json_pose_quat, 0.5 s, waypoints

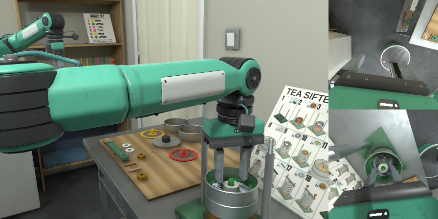R 548 -623 132, 1 0 -100, -93 36 0, 42. L 390 307 275, 0 0 -100, 0 -100 0, 110. Base. Camera 164 -1005 419, 49 83 -26, 86 -51 -2
{"right": {"position": [0.548, -0.623, 0.132], "rotation": [0.002, -0.565, 0.825, -0.002], "gripper": 0.042}, "left": {"position": [0.390, 0.307, 0.275], "rotation": [0.001, -1.000, -0.001, 0.001], "gripper": 0.110}, "base": [0.000, 0.000, 0.000]}

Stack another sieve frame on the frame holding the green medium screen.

{"right": {"position": [0.549, -0.615, 0.251]}, "left": {"position": [0.389, 0.307, 0.275], "rotation": [0.000, -1.000, -0.001, 0.001]}}
